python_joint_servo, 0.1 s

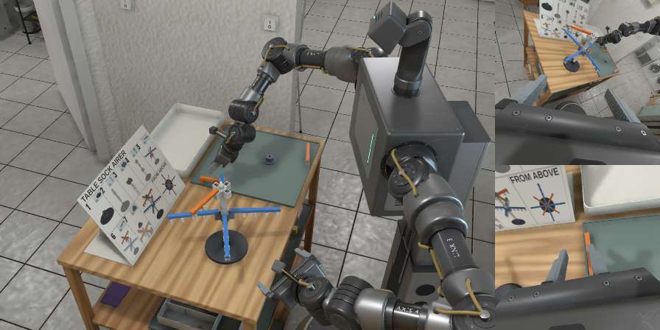R joints 72 48 -112 97 -33 -44 -42, 576 -369 125, 54 -13 -83, -23 -97 0, 38. L joints 46 98 -65 133 -21 21 -92, 370 323 390, 34 -79 -52, -77 -55 33, 110. Torso joints 909. Base. Camera 449 1087 1368, 0 -76 -65, -100 1 -1
right.servo_j([1.259, 0.838, -1.950, 1.695, -0.583, -0.763, -0.737])
right.gripper.move(0.038)
left.servo_j([0.796, 1.705, -1.131, 2.321, -0.363, 0.374, -1.614])
left.gripper.move(0.110)
torso.move(0.909)
base.move(0.000, 0.000, 0.000)

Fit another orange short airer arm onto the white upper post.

right.servo_j([1.192, 0.832, -1.960, 1.620, -0.495, -0.772, -0.747])
left.servo_j([0.795, 1.705, -1.132, 2.320, -0.361, 0.376, -1.616])
base.move(0.000, 0.000, -0.001)
